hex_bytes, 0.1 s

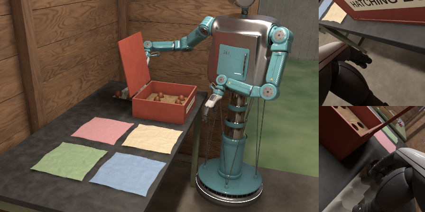R -90 705 2185, -3 99 -16, -22 -17 -96, 62, tips 15 8 125, 21 85 126, 4 85 126. L 316 821 1774, 7 99 7, 67 -10 73, 96, tips 15 12 123, 21 -106 124, 4 -106 125. Base. Camera 1618, 1 39 92, 100 -1 0

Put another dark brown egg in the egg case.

7FC7FB8067FA8098005A3800800800800800800800800800800800800800800800000800800800800800800800800800800800800
